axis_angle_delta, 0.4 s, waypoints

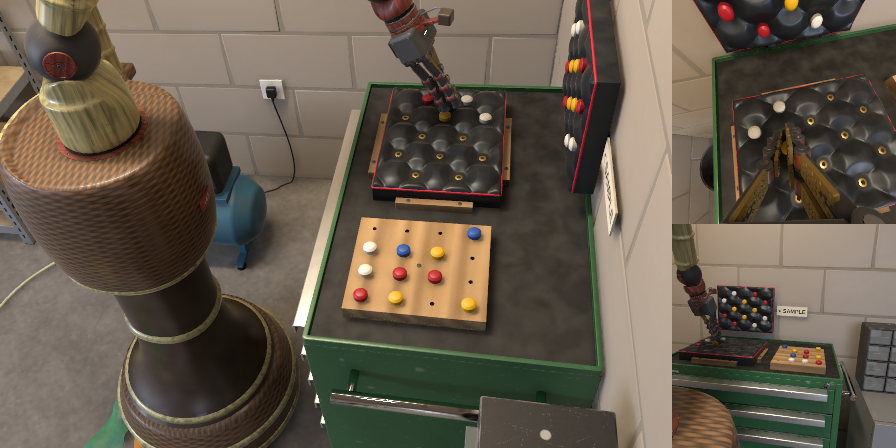R 707 167 58, 48 -9 -88, -18 -98 0, 6. Camera 770 -910 899, -20 64 -74, 98 18 -11

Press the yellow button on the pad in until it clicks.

position: 0.0 0.1 -0.5; rotation: -0.94 -0.34 0.05 0.3; gripper: 0.0
